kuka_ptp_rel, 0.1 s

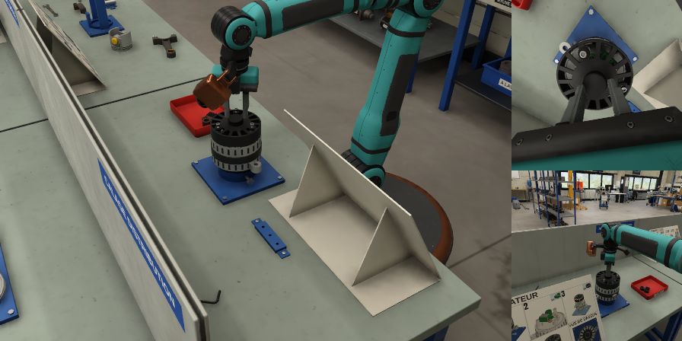R joints -11 -16 110 0 85 -57, 486 83 201, 0 0 -100, -93 38 0, 35. Base. Camera 765 1186 894, -23 -76 -61, -96 29 -1

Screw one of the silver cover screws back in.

PTP_REL {A1 -0.62, A2 -0.19, A3 -0.10, A4 -0.02, A5 0.30, A6 -1.55}
GRIP(32.5)
